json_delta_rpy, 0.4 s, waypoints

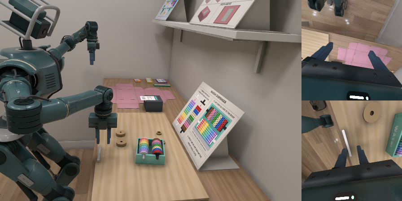R 377 -284 81, -1 2 -100, 100 -3 -1, 32. L 288 331 293, 0 0 -100, 0 100 0, 110. Base. Camera 414 -1104 581, 17 92 -36, 99 -16 7

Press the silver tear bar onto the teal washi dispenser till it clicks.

{"right": {"position": {"x": -19.5, "y": 2.6, "z": -14.5}, "rotation": {"roll": -0.6, "pitch": 0.3, "yaw": 0.3}}, "left": {"position": {"x": 0.6, "y": -0.1, "z": -0.3}, "rotation": {"roll": -0.1, "pitch": 0.1, "yaw": 0.0}}, "base": {"forward": -0.2, "left": -0.2, "turn_left": 0.0}}
